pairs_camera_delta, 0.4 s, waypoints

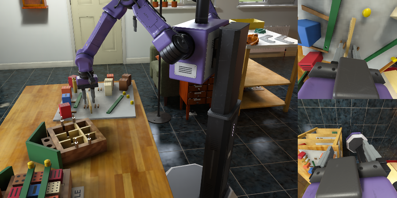R -38 -451 1723, 0 91 42, 93 -15 32, 94. L -289 7 1294, 0 91 42, 95 -13 27, 28. Base. Camera 596, 0 -91 -42

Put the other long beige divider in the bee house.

R: position x=+0 y=+0 z=+0 | L: position x=+0 y=+1 z=+0 rotation rx=-0.1 ry=-0.9 rz=-0.3 grip=-22 | base forward=+0 left=+0 turn_left=-0.1
